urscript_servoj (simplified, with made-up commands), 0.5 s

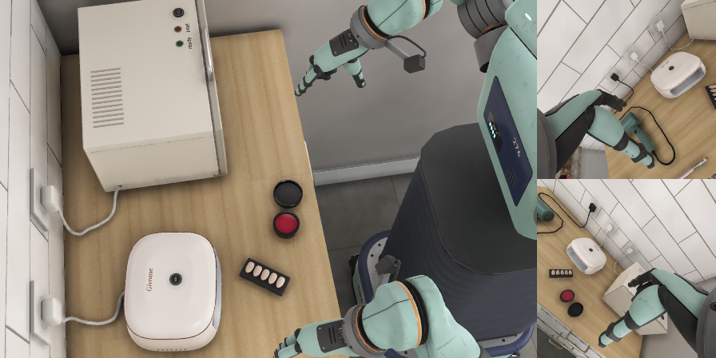R joints 128 66 -73 123 131 -110 123, 395 -89 1203, 0 0 -100, 100 0 0, 61, tips 13 -11 103, 13 89 104, 5 37 67. L joints 74 86 -35 116 114 -105 82, 485 295 1142, 0 0 -100, -100 0 0, 81, tips 13 10 103, 18 -89 104, 3 -90 105. Torso joints 233. Camera 584 491 2082, -7 -44 -89, -99 15 0
right: servoj([2.2415, 1.1460, -1.2703, 2.1505, 2.2862, -1.9280, 2.1387])
right: rq_move(63)
right: set_thumb([0.013, -0.011, 0.103])
right: set_index([0.013, 0.089, 0.104])
right: set_middle([0.005, 0.037, 0.067])
left: servoj([1.2949, 1.5068, -0.6051, 2.0245, 1.9895, -1.8243, 1.4246])
left: rq_move(0)
left: set_thumb([0.013, 0.010, 0.103])
left: set_index([0.018, -0.089, 0.104])
left: set_middle([0.003, -0.090, 0.105])
set_torso([0.233])

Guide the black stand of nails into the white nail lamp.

right: servoj([2.2046, 1.0197, -1.2831, 2.1109, 2.1734, -1.9183, 2.0946])
right: rq_move(125)
right: set_thumb([0.013, 0.004, 0.105])
right: set_index([0.013, 0.074, 0.105])
right: set_middle([0.005, 0.036, 0.063])
left: servoj([1.2936, 1.5060, -0.6049, 2.0223, 1.9884, -1.8232, 1.4223])
